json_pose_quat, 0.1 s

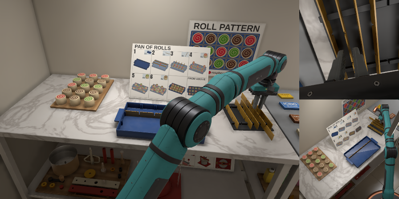R 718 -678 64, 0 0 -100, -5 100 0, 16. Base. Camera -149 -205 599, 85 4 -52, 6 -100 2
{"arm": {"position": [0.718, -0.678, 0.064], "rotation": [0.001, -0.024, 1.000, 0.000], "gripper": 0.016}, "base": [0.000, 0.000, 0.000]}

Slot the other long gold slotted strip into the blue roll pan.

{"arm": {"position": [0.719, -0.679, 0.047]}}
